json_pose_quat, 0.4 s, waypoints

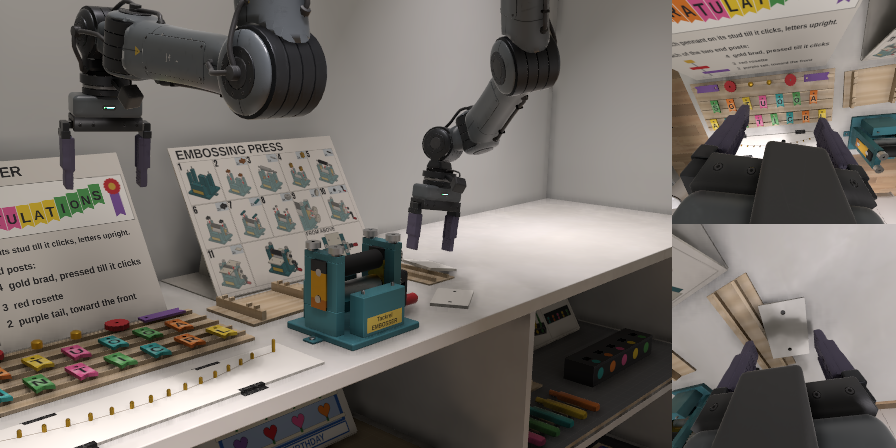R 342 -448 55, 0 15 -99, -25 -96 -15, 81. L 400 246 253, 10 0 -99, -29 -96 -3, 94. Base. Camera -635 790 413, 70 -69 -20, -70 -71 1
{"right": {"position": [0.342, -0.448, 0.055], "rotation": [0.077, -0.989, 0.127, 0.009], "gripper": 0.081}, "left": {"position": [0.400, 0.246, 0.253], "rotation": [0.008, -0.988, 0.146, -0.051], "gripper": 0.094}, "base": [0.000, 0.000, 0.000]}

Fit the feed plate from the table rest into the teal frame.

{"right": {"position": [0.341, -0.450, 0.021]}}
